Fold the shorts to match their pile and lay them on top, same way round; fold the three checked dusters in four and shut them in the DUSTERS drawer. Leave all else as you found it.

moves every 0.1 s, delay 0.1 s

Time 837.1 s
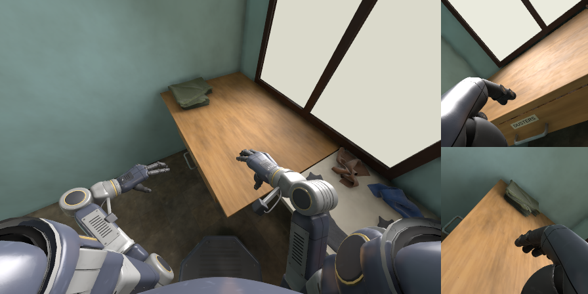C552 R527622309485595527454469583096t515488623i521606624m504606625r487607621l472604602e547636222 L438644312535587535439550438096t515512623i524396625m506394625r490460566l479461560e457639236 E500552

hold
hold
hold
hold
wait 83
done
